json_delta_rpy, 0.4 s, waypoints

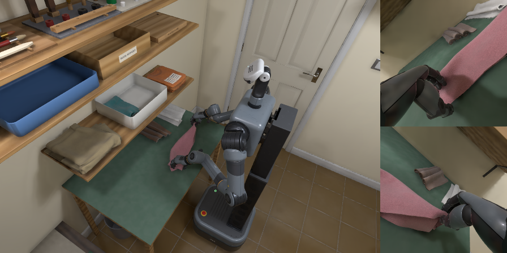R 432 -195 96, 6 0 -100, 100 7 6, 0, tips 18 52 121, 26 70 124, 6 68 125, -14 64 121. L 372 151 26, 4 -1 -100, -100 -7 -4, 48, tips 17 -16 123, 26 -79 125, 6 -80 125, -15 -78 121. Base. Camera -58 998 1365, 29 -64 -71, -88 -47 7

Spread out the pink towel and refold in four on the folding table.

{"right": {"position": {"x": -0.1, "y": 0.1, "z": 0.0}, "thumb": {"thumb_x": 3.3, "thumb_y": 24.0, "thumb_z": -14.3}, "index": {"index_x": -1.6, "index_y": -15.2, "index_z": -4.2}, "middle": {"middle_x": 0.0, "middle_y": -12.1, "middle_z": -4.1}, "ring": {"ring_x": -0.1, "ring_y": -0.1, "ring_z": 0.0}}, "left": {"position": {"x": -14.3, "y": -0.1, "z": -2.9}, "rotation": {"roll": 0.0, "pitch": 0.1, "yaw": 0.0}, "grip": 0.48, "thumb": {"thumb_x": -0.1, "thumb_y": -0.2, "thumb_z": 0.0}, "index": {"index_x": -0.2, "index_y": 0.1, "index_z": 0.0}, "middle": {"middle_x": 0.0, "middle_y": 2.0, "middle_z": -0.4}, "ring": {"ring_x": -0.2, "ring_y": -0.1, "ring_z": 0.4}}}
